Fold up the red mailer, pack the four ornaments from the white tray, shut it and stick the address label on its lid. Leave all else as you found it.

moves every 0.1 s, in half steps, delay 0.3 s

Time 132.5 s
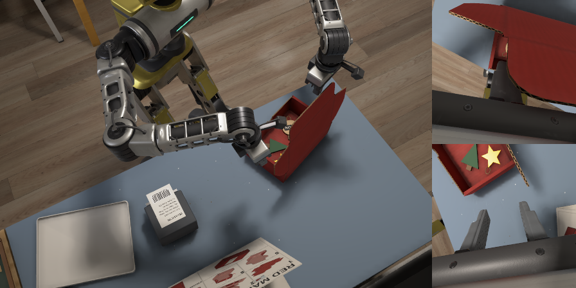C562 R523754379523597512553498415044e441720374 L566758433498600501434499425000e558704504

R533502480498480499500 L498566508484500477500
R518502488 L507552498480500476500
L513544491478500475500
L516540488478500473500e502500507
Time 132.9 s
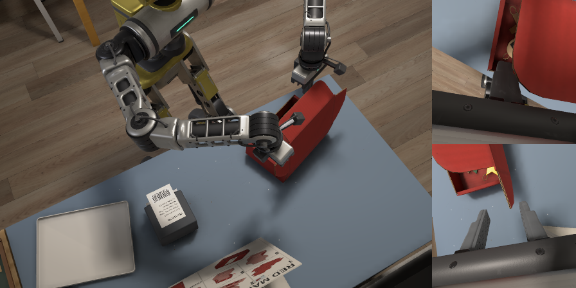C562 R534750375520597517573497431044e457718380 L561768437511599490434500425000e562704515

R501500498500500500500 L519536484476500473500e501500502
L522528481476500473500
R500502500 L522518481479500478500
L510496492493500494500
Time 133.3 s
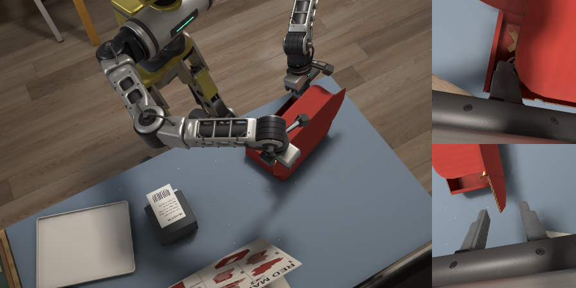C562 R535750374520597517575497433044e458717381 L564777435530592474433501425000e562705517

L496470505511500513500
L496444507522498525500
L499430502526500528500
L501426498525500530500e485478479
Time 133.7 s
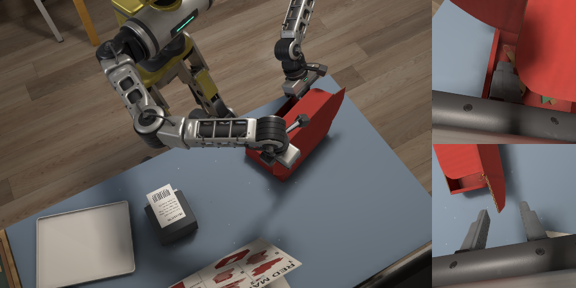C562 R535750374519597517575497434044e457718381 L567779432540584464433500425000e563706517

L501432498524502527500e486484475
L505452505514516516500e496494493
L510478515505532505500e505502518
L517488521500538500500
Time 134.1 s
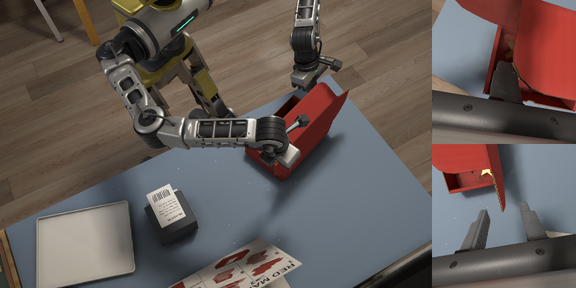C562 R535750374519597517575497433044e457718381 L567765433523595480434500425000e560701515

L516488519498538499500
L516488519498538499500
L515490521499538498500
L516490519499538498500
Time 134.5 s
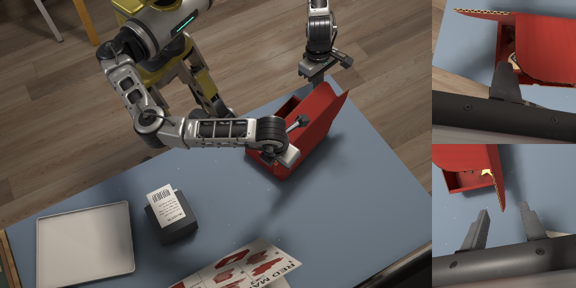C562 R535750374519597517575497433044e457718381 L569758436513598483421500439000e561701517

L516488517501538498500
R500500500 L519488515500538500500
L521488514498538499500
L524488511498538499500e503506513
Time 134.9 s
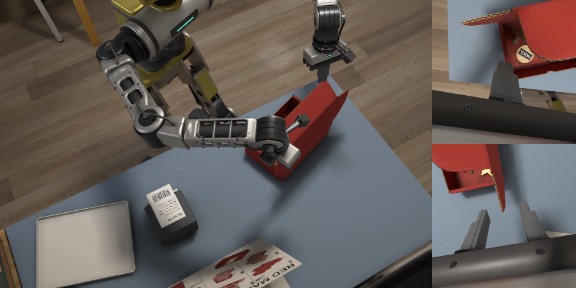C562 R535750374519597517575497433044e458718381 L572756440508597478407500464000e563704524

L524488504499538498500e501502502
L525490499499538498500e502506492
L524492494498538499540e502508486
L524494490498538499540
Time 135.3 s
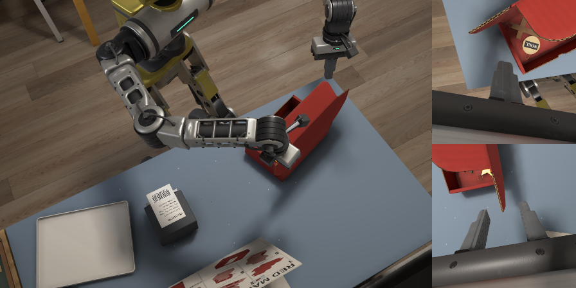C562 R535750374519597517575497433044e458718381 L576753443502597476400500491000e564706527

L522494487499538498528
L523496486499538498500
L521498485501536498500
L513498489500522500500
